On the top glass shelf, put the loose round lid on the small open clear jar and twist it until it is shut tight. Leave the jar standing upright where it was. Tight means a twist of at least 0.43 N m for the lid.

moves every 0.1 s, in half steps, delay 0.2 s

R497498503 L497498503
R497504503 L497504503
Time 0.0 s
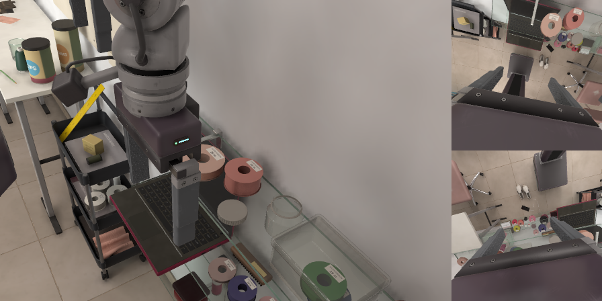C539 R486598340500600500445500584110e431500350 L448579423500600500555500416110e385502430

R497516503e500518500 L499518501e500518500
R499532501e500536500 L497534500e500536500
R499546501e500546500 L496546501e500544500
R497550500e503544500 L497550503e500544500
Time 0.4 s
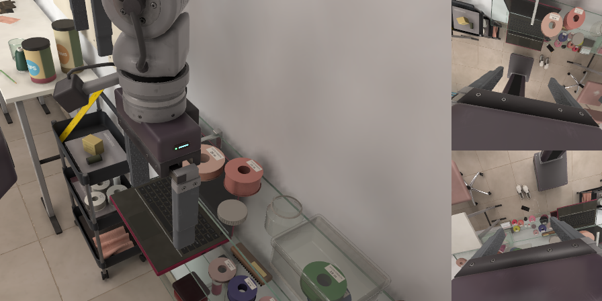C539 R486601340500600500445500584110e431501350 L448582423500600500555500416110e385503430

R496548501e503544500 L499548501e500542500
R497542503e500542500 L496542501e500542500
R497538503e499542501 L496540501e500542500
R497534503e496542501 L497536503e499542501
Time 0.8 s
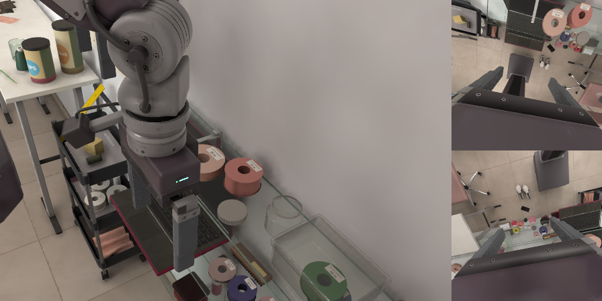C539 R486611340500600500445500584110e432511350 L448592423500600500555500416110e385513430

R497524500e493538501 L499524501e499538501
hold
hold
R497498503
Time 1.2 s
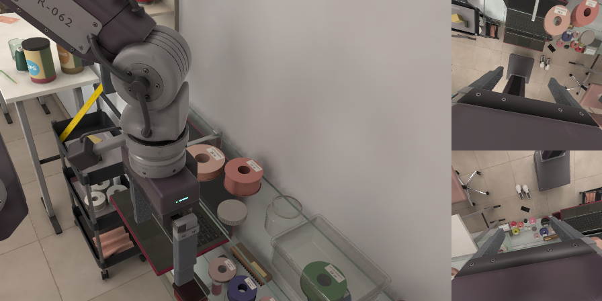C539 R486618340500600500445500584110e431520350 L448599423500600500555500416110e385522430

L496502501
hold
R498502507500498500465 L500504500500502497469
R496510525500488500500 L507520496499506493500
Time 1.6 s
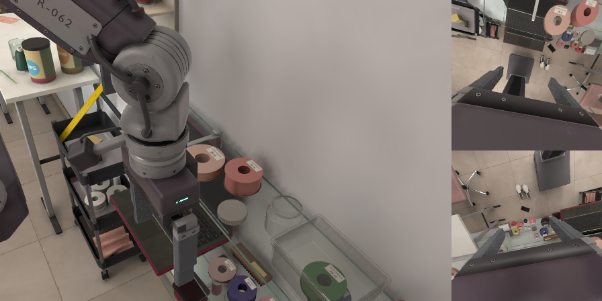C539 R486618340500600500445500584110e431520350 L448599423500600500555500416110e385522430

R501518545500478500500 L517540489498512486500
R519522561499472499500 L527558482495518480500
R538526569500468500500 L536568477496520476500
R550528574501468499500 L543570473498522472500
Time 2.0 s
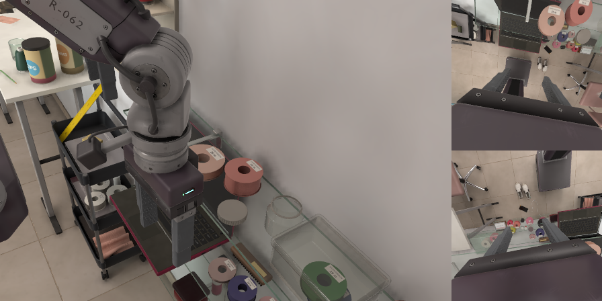C539 R487621347499600500436500577075e432520352 L450605421507600499549496413079e385522430

R557528572501470499500 L550566472498524472500
R557528572501472499500 L553562469498524469500
R554530572501474499500 L556560469500524467500
R552532575501474499500 L558556468501524466500
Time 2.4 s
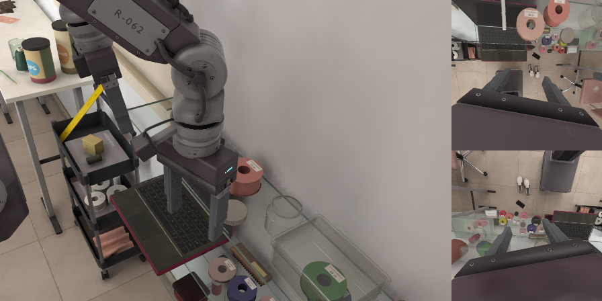C539 R498627362499600499421500561075e442525357 L460620415525597495533487406079e387523428

R547532576501476499500 L559552466502524468500
R540534575501476499500 L559550466504524466500
R533534573503478497500 L556548466505522465500
R525532567503480497500 L550542469507522463500
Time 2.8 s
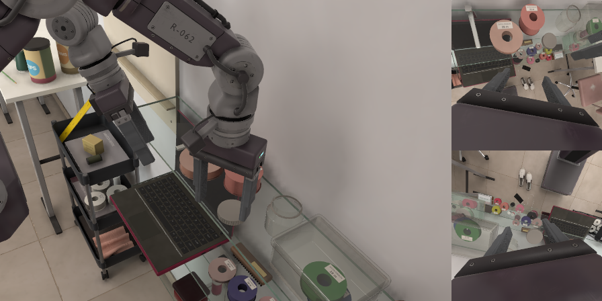C539 R509634377499600499411500545075e454534364 L473632408544589490512483402079e395528425

R517528559501482499500 L543538470507520463500
R507522545501486499500 L535532470510520464500
R502514534500490497500 L526528475511518465500
R498506518 L516520479511516468500
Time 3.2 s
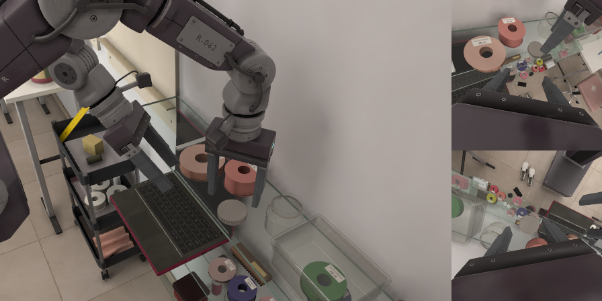C539 R514641391499600499405499532075e461542372 L484641402563576486493487401079e405536421

R497500506501498499500 L506514486508514473500
R497498500 L500506492506510478500
L497502494505506485500
hold
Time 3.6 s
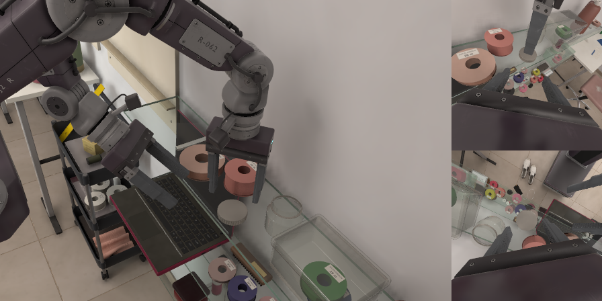C539 R514643394500600500404500529075e462544374 L488646398576562483481497402079e411544417

hold
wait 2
L496498501
R494496500 L493496501
hold
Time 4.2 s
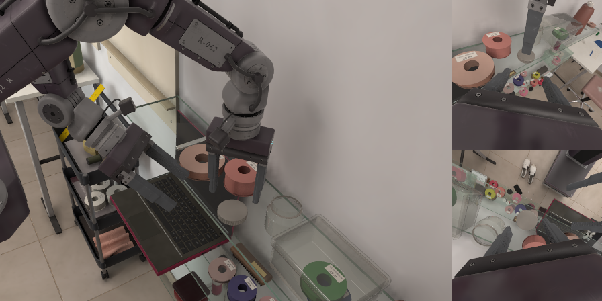C539 R515643394500600500404500529075e462544374 L488646398579559483479500402079e413546416

hold
R496498501
hold
R496502501
R497512500
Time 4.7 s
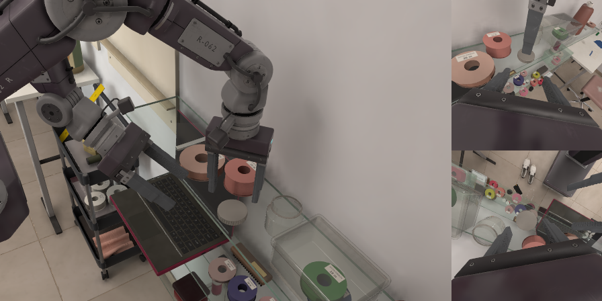C539 R514643394500600500404500529075e461544374 L487646398579559483479500402079e412546416

R497526500
R499538501
R499544501
R499540501
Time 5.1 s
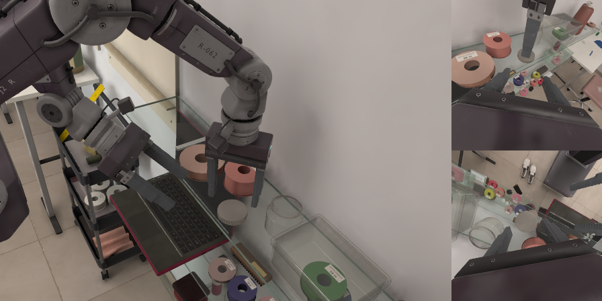C539 R514647394500600500404500529075e462545375 L487646398579559483479500402079e413546416

R497532500
R496522501
R497512500
hold
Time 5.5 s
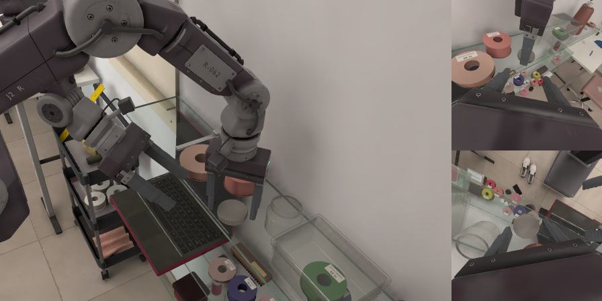C539 R514655394500600500404500529075e465549376 L487646398579559483479500402079e413546416

R497500500
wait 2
R496498501500500500460
R496498501500500500460
R497498500500500500460
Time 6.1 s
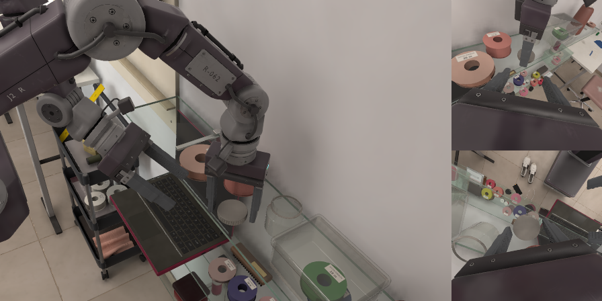C539 R514656394500600500404500529075e466550376 L487646398579559483479500402079e413546416

R497498500500500500490
R497490500500500500490
R499470499500496500490
R500448494500484500500
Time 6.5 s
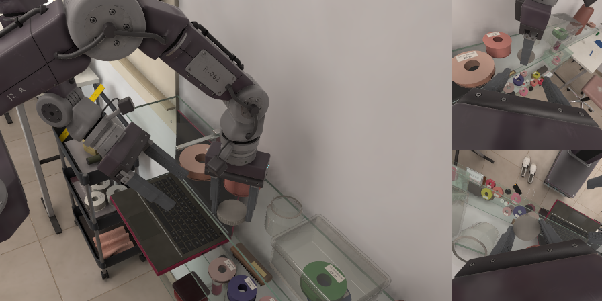C539 R514656394500600500404500529059e466550376 L487646398579559483479500402079e413546416

R503432486500454500500
R508424479500428500500 L503498500500500497500
R511422471500416500500 L523494495500500494500
R514426465497414500500 L547490489499500493500
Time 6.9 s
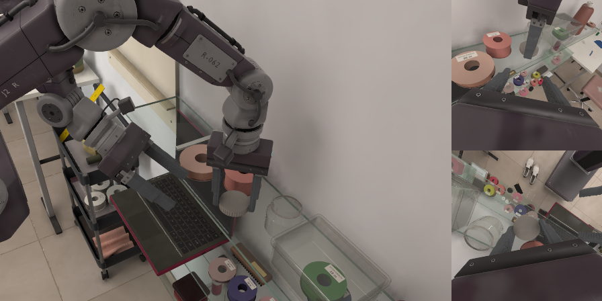C539 R515647392500600500401500513059e463546374 L487646398579559483479500402079e413546416

R517432459497414500500 L573488484498500489500
R520436457500416500500 L587488481498500486500
R518444458500424500500 L593488479496500484500
R515454464500436500500 L590490479496500484500
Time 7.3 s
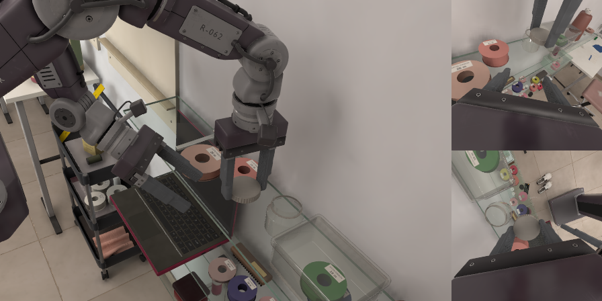C539 R518632385500600500412500453059e461541369 L497644395582554482479500402079e415550415

R511464471500450500500 L580496483498500486500
R505474479499464499500 L567500486498500486500
R502486490499482499500 L550502489498502489500
L531504492499502493500
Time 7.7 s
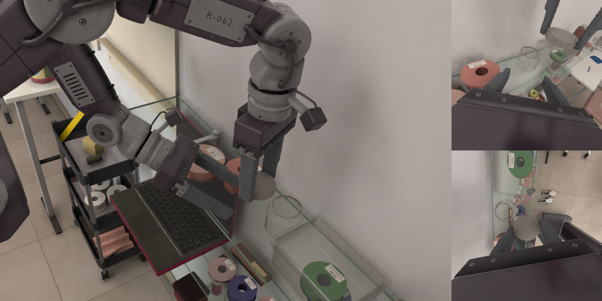C539 R523622377500600501444500417059e461540365 L517643391587546481479500402079e421561414

R496500501 L514502498
hold
hold
L511504498
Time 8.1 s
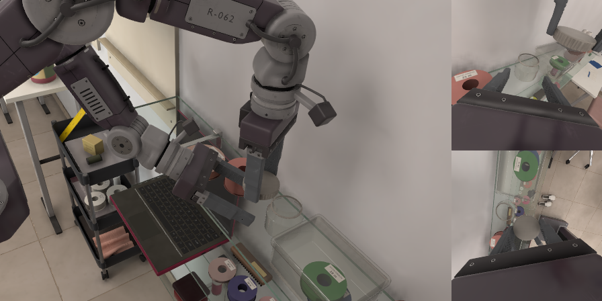C539 R523620376500600500451500413059e461540364 L525645389589541480478501402079e424568414

L530512494
L544522491
L553524489497498500500
L550522489
